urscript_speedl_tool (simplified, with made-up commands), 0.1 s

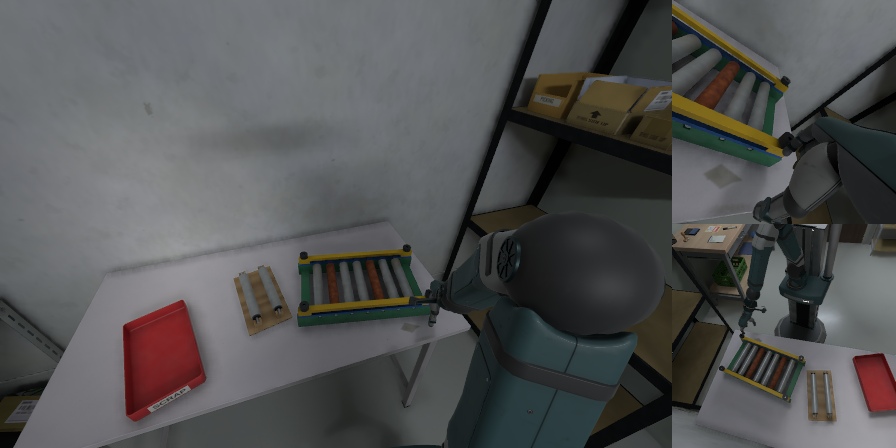R 280 655 465, 0 100 0, 31 0 95, 47, tips 15 4 125, 15 88 126, 6 44 74. Base. Head -5 37. Camera 760, 0 60 80, 100 0 0

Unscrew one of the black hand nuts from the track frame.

speedl(in_tool([-0.048, 0.065, -0.003, 0.03, 0.01, 0.14]), a=5)
rq_move(129)
set_thumb([0.000, 0.000, 0.000])
set_index([0.000, 0.000, 0.000])
set_middle([0.000, 0.000, 0.000])
set_base([0.000, 0.000, 0.00])
set_head([0.00, 0.00])
